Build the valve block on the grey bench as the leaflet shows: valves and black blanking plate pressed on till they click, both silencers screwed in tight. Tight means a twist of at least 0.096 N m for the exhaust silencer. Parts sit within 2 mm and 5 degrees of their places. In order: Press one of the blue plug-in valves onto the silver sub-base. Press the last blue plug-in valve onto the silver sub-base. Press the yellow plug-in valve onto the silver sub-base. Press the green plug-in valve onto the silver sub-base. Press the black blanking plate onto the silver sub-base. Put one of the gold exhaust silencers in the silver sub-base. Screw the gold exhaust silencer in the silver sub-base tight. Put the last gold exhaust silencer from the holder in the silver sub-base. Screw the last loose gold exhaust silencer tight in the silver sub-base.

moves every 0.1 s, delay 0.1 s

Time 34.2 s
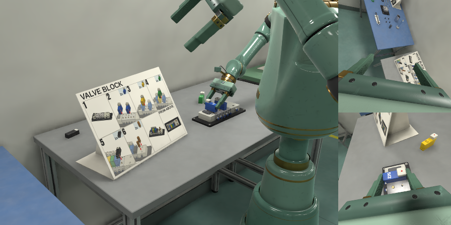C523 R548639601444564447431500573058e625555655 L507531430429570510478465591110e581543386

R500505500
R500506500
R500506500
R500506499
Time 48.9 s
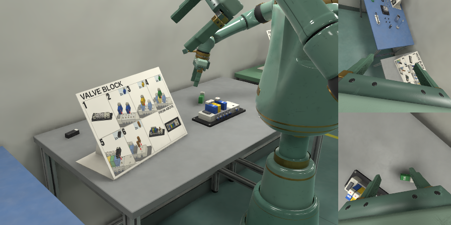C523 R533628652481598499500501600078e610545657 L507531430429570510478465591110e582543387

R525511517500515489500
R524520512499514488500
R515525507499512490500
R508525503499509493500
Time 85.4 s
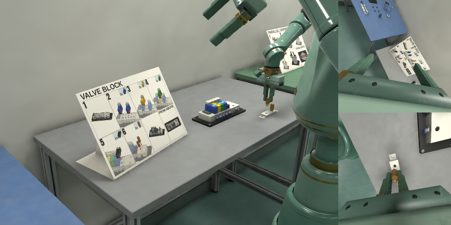C523 R615637612500600500431500572016e664545651 L524531446432570522495465594110e590543389

R480471507500486500500
R467475512500483500500
R458487515500482499500
R453496517500482499500
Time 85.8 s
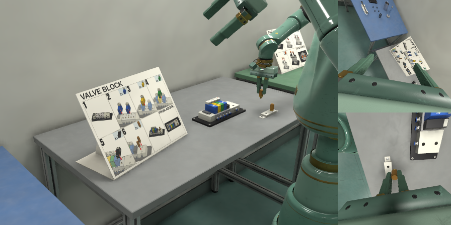C523 R603629617500600500416500554016e659544651 L525531446432570522495465594110e590543389

R452499518500482500500
R453500518500482501500
R454500518500482501500
R455507517501482501500
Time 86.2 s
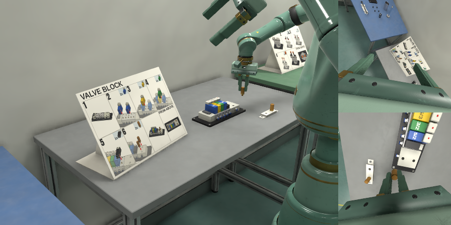C523 R583629625501600499405501530016e645547650 L524531446432570522495465594110e590543389

R460515515501483501500
R473521510501487501500
R488523505500492501500
R497516502500496501500
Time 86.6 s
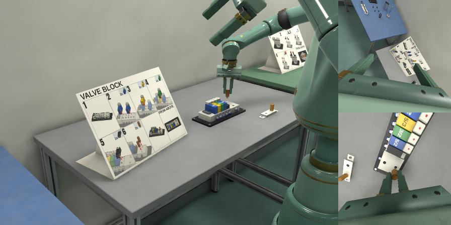C523 R570636629500600500401501512016e634551645 L524531446432570522495465594110e590543389

hold
hold
hold
R502503500
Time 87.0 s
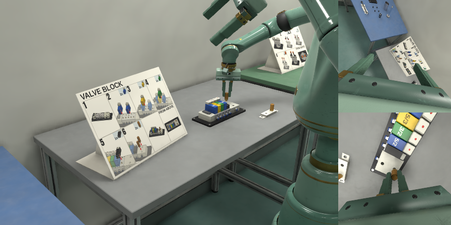C523 R570638629500600500401500511016e634552645 L524531446432570522495465594110e590543389

R503507500
R502508500
R500507500
R500506500
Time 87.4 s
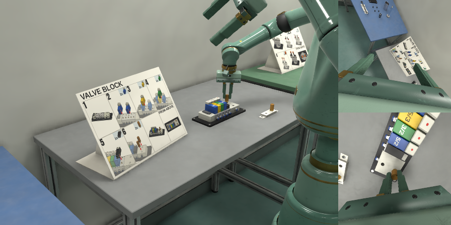C523 R570641629500600500401500511016e634554644 L524531446432570522495465594110e590543389

R501505500
R501503500
hold
hold
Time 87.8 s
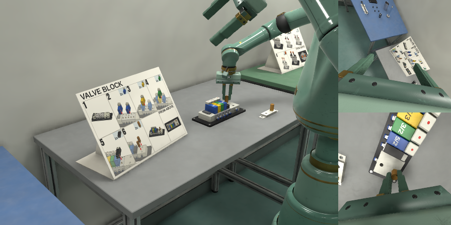C523 R570642629499600500401499511016e634554644 L524531446432570522495465594110e590543389

hold
R501502499500522500500
R501502499500544500500
R501501499500554500500
R501501499499555500500
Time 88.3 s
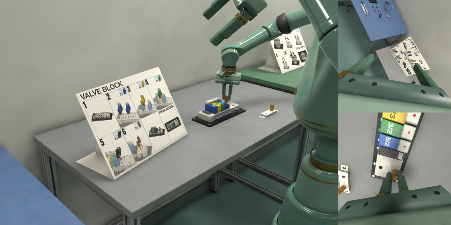C523 R570642629500600500418499557016e635556644 L524531446432570522495465594110e590543389

R501501499499555500500
R501501499499556500500
R501500499499556500500
R501500499499556500500
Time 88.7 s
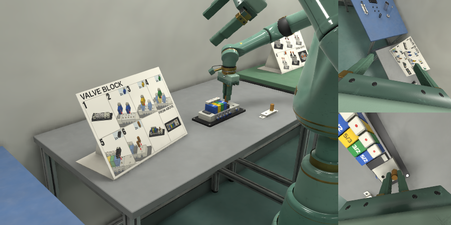C523 R570642629500600500485500599016e636559643 L524531446432570522495465594110e590543389

R501500499499555500500
R501500499499555500500
R501500499499554500500
R501500499499554500500
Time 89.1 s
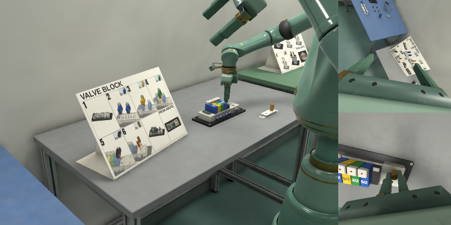C523 R570642629500600500552500586016e638563642 L524531446432570522495465594110e590543389

R501500500499555500500
R501500500499555500500
R501500500499555500500
R501500500499554500500
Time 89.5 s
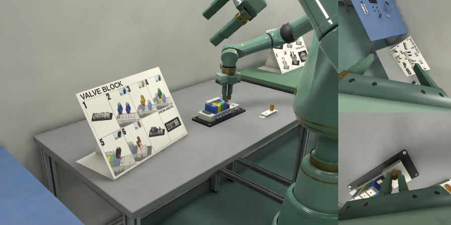C523 R570642629499600500597501523016e640567640 L524531446432570522495465594110e590543389

R501500500500555500500
R501500500500554500500
R502500500499555501500e503503499
R502500500500555501500
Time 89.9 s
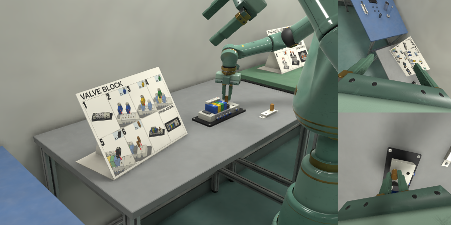C523 R570642629499600500578501438016e641570638 L524531446432570522495465594110e590543389

R502500500500555500500e501500500
R502500500500547500515
R502500500500510500506
R502500500500469500500
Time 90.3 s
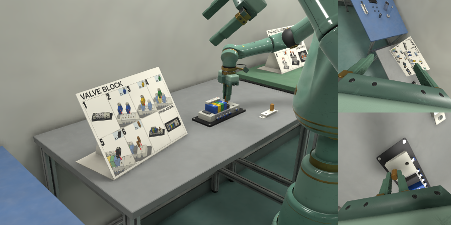C523 R571642629499600500535501406023e641570638 L524531446432570523495465594110e590543390

R500499500500447500500
R499500500500443500500
R499500500500442500500
R500499500500443500500
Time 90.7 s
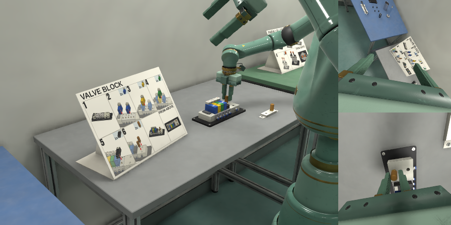C523 R570642629499600500591501460022e640566640 L524531446432570522495465594110e590543389

R501499500500444500500
R500499500500443500500
R500499500500443501500
R500499500500444501500
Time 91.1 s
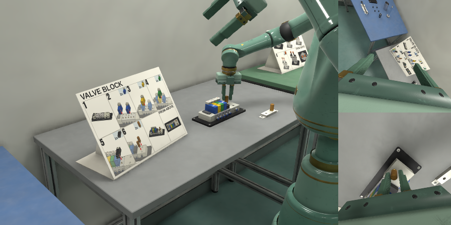C523 R570642629499600499595501531022e638562642 L524531446432570522495465594110e590543389

R501500500501444500500
R500500500501443500500
R500499500500443500500
R500499500500444500500
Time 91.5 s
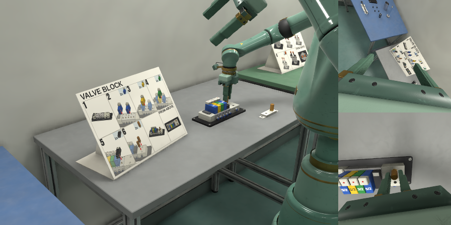C523 R570642629500600500533500594022e636558643 L524531446432570522495465594110e590543389

R500500500500443500500
R500500500500443500500
R500499500500444500500
R500499500500444500500
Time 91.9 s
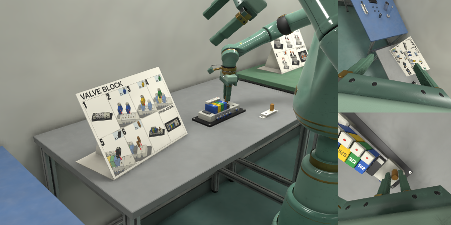C523 R570642629500600500452500588022e634555644 L524531446432570522495465594110e590543389

R501499500500444500500
R500500500500443500500
R500500500500443500500
R500500500500443500500
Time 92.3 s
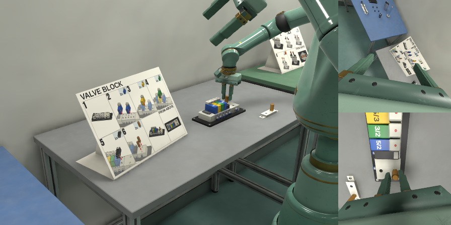C523 R571642629500600500403500524022e632552644 L524531446432570522495465594110e590543389

R500499500501444500500
R500499500501443500500
R500499500500443500500
R500499500500444500500
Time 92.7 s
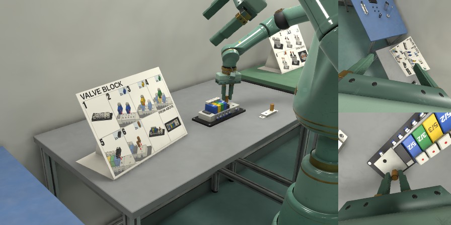C523 R570642629499600501411500454022e631549645 L524531446432570522495465594110e590543389

R500500500500443500500
R500500499500450500478
R500499500500489500500
R501500500500531500500
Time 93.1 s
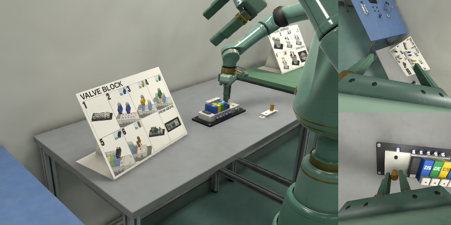C523 R570642629499600500464500407017e630547645 L524531446432570522495465594110e590543389

R501500500500553500500
R501500500500557500500
R501500500499558500500
R501500500499557500500
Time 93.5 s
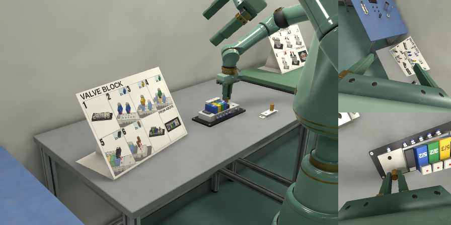C523 R570642629499600501410500456016e631550645 L524531446432570522495465594110e590543389

R501500500499557500500
R501500499499557500500
R501500499499556500500
R501500499499556500500
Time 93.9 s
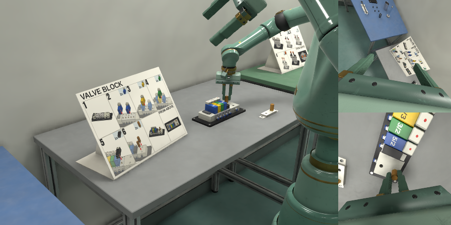C523 R570642629500600501407500537016e633553644 L524531446432570522495465594110e590543389

R501500499499556500500
R501500499499556500500
R501500499499557501500
R501500499499557501500
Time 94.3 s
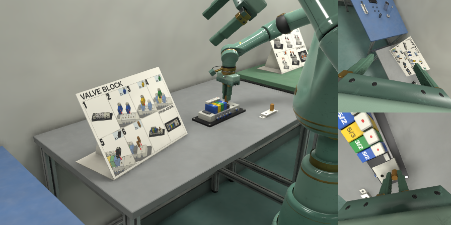C523 R570642629500600500473500596016e635556644 L524531446432570522495465594110e590543389

R501500499499557500500
R501500499499557500500
R501500499499556500500
R501500499499557500500
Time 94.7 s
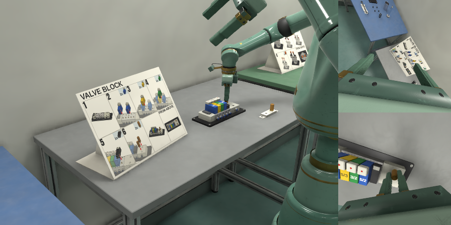C523 R570642629500600500544500590016e637560643 L524531446432570522495465594110e590543389

R501500499499558500500
R501500499499557500500
R501500499499556500500
R501500499499556501500
